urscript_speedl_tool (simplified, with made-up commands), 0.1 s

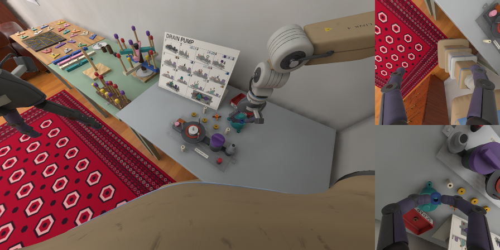R 220 455 299, 0 100 2, -100 0 4, 15, tips 0 -19 130, 0 13 131. L -308 258 155, 0 100 0, 99 0 15, 126, tips 0 75 146, 0 -74 147. Base. Camera 567, -2 84 54, 100 2 0

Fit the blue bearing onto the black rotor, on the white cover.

right: speedl(in_tool([0.022, 0.225, -0.029, 0.00, -0.02, -0.65]), a=5)
right: rq_move(254)
right: set_thumb([0.000, 0.000, 0.000])
right: set_index([0.000, 0.000, 0.000])
left: speedl(in_tool([0.000, 0.000, 0.000, 0.00, 0.00, 0.00]), a=5)
left: rq_move(0)
left: set_thumb([0.000, 0.000, 0.000])
left: set_index([0.000, 0.000, 0.000])
set_base([0.000, 0.000, 0.00])
